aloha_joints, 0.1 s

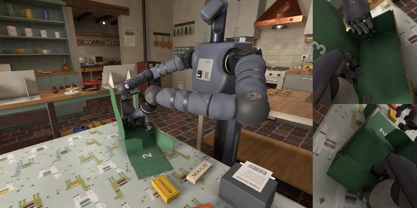R joints 62 41 -77 87 101 -61 -58, 513 -122 37, 0 0 -100, -5 100 0, 3, tips 15 41 122, 17 59 124, 4 59 125, -12 59 120, -28 57 109. L joints 63 43 -73 101 83 -56 -16, 509 85 92, -4 -2 -100, -37 93 -1, 21, tips 17 -21 106, 17 -70 107, 6 -44 74, -10 -40 67, -21 -40 59. Torso joints 652. Base. Camera 699 728 433, -35 -88 -30, -93 38 -1
[1.099, 0.749, -1.272, 1.767, 1.449, -0.980, -0.285, 0.22, 0.017, -0.021, 0.106, 0.017, -0.070, 0.107, 0.006, -0.044, 0.074, -0.010, -0.040, 0.067, -0.021, -0.040, 0.059, 1.083, 0.722, -1.338, 1.524, 1.758, -1.062, -1.017, 0.03, 0.015, 0.041, 0.122, 0.017, 0.059, 0.124, 0.004, 0.059, 0.125, -0.012, 0.059, 0.120, -0.028, 0.057, 0.109, 0.652, 0.000, 0.000, 0.000]

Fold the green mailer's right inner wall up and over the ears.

[1.071, 0.759, -1.277, 1.915, 1.220, -0.915, 0.042, 0.18, 0.017, -0.023, 0.106, 0.017, -0.067, 0.107, 0.006, -0.043, 0.073, -0.010, -0.040, 0.066, -0.021, -0.039, 0.059, 1.082, 0.722, -1.340, 1.524, 1.755, -1.060, -1.014, 0.00, 0.020, 0.073, 0.103, 0.020, 0.039, 0.116, 0.004, 0.050, 0.121, -0.012, 0.056, 0.119, -0.027, 0.057, 0.109, 0.652, 0.000, 0.000, 0.000]
